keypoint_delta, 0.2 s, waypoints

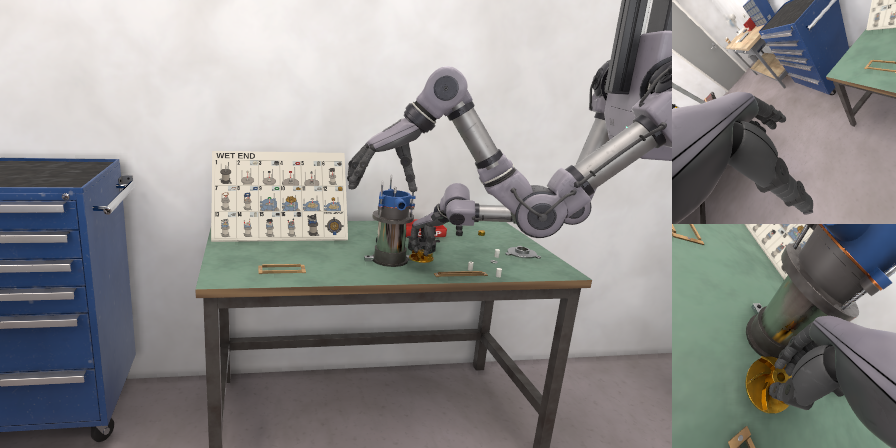R 302 585 1612, 0 100 0, -64 0 77, 18, tips 15 29 124, 22 61 125, 5 61 125, -12 42 56, -28 39 51. L 106 240 1040, 0 100 0, 98 0 -19, 96, tips 15 12 123, 26 -105 124, 5 -106 125, -16 -106 122, -40 -102 103. Base. Camera 653, 1 30 95, 100 -4 0

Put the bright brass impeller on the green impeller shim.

R524451488492501513509501488t503525491i499487496m500488495r500500500l500500501 L500500500t500500500i500500500m500500500 B500500500
